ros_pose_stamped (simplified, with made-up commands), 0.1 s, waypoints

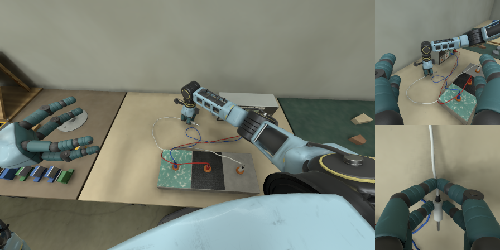R 569 -194 31, 4 4 -100, 65 -76 0, 0, tips 19 -6 131, 19 5 132, -19 13 130, -19 -11 130. L 373 141 401, 30 -94 -16, -95 -30 -4, 112, tips 19 66 131, 19 -66 131, -19 -66 131, -19 66 131. Base. Camera 123 -24 650, 55 -20 -81, -34 -94 0
right_pose: {position: {x: 0.5693, y: -0.1936, z: 0.0307}, orientation: {x: -0.938, y: -0.347, z: -0.026, w: 0.009}}
right_gripper: {position: 0.0000}
right_thumb: {thumb_x: 0.0191, thumb_y: -0.0064, thumb_z: 0.1313}
right_index: {index_x: 0.0186, index_y: 0.0050, index_z: 0.1324}
right_middle: {middle_x: -0.0186, middle_y: 0.0130, middle_z: 0.1303}
right_ring: {ring_x: -0.0186, ring_y: -0.0114, ring_z: 0.1303}
left_pose: {position: {x: 0.3734, y: 0.1407, z: 0.4012}, orientation: {x: 0.604, y: -0.461, z: 0.533, w: 0.371}}
left_gripper: {position: 0.1117}
left_thumb: {thumb_x: 0.0186, thumb_y: 0.0661, thumb_z: 0.1310}
left_index: {index_x: 0.0186, index_y: -0.0661, index_z: 0.1310}
left_middle: {middle_x: -0.0186, middle_y: -0.0661, middle_z: 0.1310}
left_ring: {ring_x: -0.0186, ring_y: 0.0662, ring_z: 0.1310}
base: {forward: 0.0000, left: 0.0000, turn_left: 0.000}

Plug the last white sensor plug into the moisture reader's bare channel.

right_pose: {position: {x: 0.5656, y: -0.1975, z: 0.0736}, orientation: {x: -0.896, y: -0.443, z: -0.026, w: 0.014}}
right_gripper: {position: 0.0005}
right_thumb: {thumb_x: 0.0189, thumb_y: 0.0281, thumb_z: 0.1044}
right_index: {index_x: 0.0186, index_y: -0.0426, index_z: 0.0830}
right_middle: {middle_x: -0.0186, middle_y: -0.0316, middle_z: 0.0917}
right_ring: {ring_x: -0.0186, ring_y: 0.0328, ring_z: 0.0909}
left_pose: {position: {x: 0.3730, y: 0.1404, z: 0.4014}, orientation: {x: 0.604, y: -0.461, z: 0.534, w: 0.371}}
base: {forward: 0.0000, left: 0.0000, turn_left: 0.001}
